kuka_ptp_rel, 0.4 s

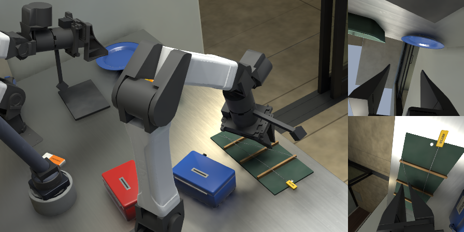R joints 10 4 122 35 87 -96, 418 -271 43, 32 11 -94, -90 -27 -34, 14. L joints -3 -44 165 -13 84 1, 356 295 102, 95 -6 -32, 5 100 -4, 75. Camera -313 -926 925, 46 63 -62, 74 -66 -12

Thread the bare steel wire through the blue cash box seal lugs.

R: PTP_REL {A1 0.59, A2 1.54, A3 0.23, A4 -1.21, A5 0.88, A6 -0.73}
